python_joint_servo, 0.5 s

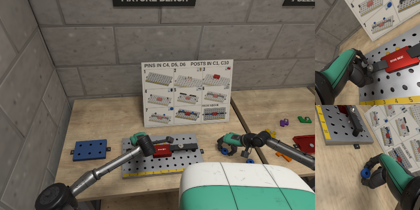R joints 71 76 -86 107 87 -38 -13, 471 -273 17, 0 1 -100, 76 65 0, 32, tips 15 22 125, 24 68 126, 6 70 125, -10 40 66, -21 39 60. L joints 60 49 -66 120 32 -89 73, 483 146 76, 2 3 -100, -98 -17 -2, 15, tips 17 -26 107, 18 -67 108, 7 -45 64, -10 -42 57, -22 -41 52. Torso joints 302. Base. Camera -23 166 888, 69 -11 -71, -11 -99 4
right.servo_j([1.231, 1.330, -1.493, 1.874, 1.527, -0.660, -0.230])
right.gripper.move(0.032)
right.move_thumb(0.015, 0.022, 0.125)
right.move_index(0.024, 0.068, 0.126)
right.move_middle(0.006, 0.070, 0.125)
right.move_ring(-0.010, 0.040, 0.066)
right.move_little(-0.021, 0.039, 0.060)
left.servo_j([1.045, 0.849, -1.158, 2.097, 0.564, -1.548, 1.269])
left.gripper.move(0.015)
left.move_thumb(0.017, -0.026, 0.107)
left.move_index(0.018, -0.067, 0.108)
left.move_middle(0.007, -0.045, 0.064)
left.move_ring(-0.010, -0.042, 0.057)
left.move_little(-0.022, -0.041, 0.052)
torso.move(0.302)
base.move(0.000, 0.000, 0.000)

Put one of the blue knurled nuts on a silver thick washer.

right.servo_j([1.231, 1.330, -1.493, 1.872, 1.529, -0.660, -0.232])
right.gripper.move(0.016)
right.move_thumb(0.015, 0.026, 0.124)
right.move_index(0.023, 0.063, 0.124)
right.move_middle(0.006, 0.065, 0.125)
right.move_ring(-0.010, 0.041, 0.066)
left.servo_j([1.188, 0.850, -1.065, 1.846, 0.737, -1.473, 1.021])
left.gripper.move(0.022)
left.move_thumb(0.016, -0.021, 0.107)
left.move_index(0.016, -0.073, 0.108)
left.move_middle(0.007, -0.044, 0.073)
left.move_ring(-0.010, -0.041, 0.063)
left.move_little(-0.021, -0.039, 0.058)
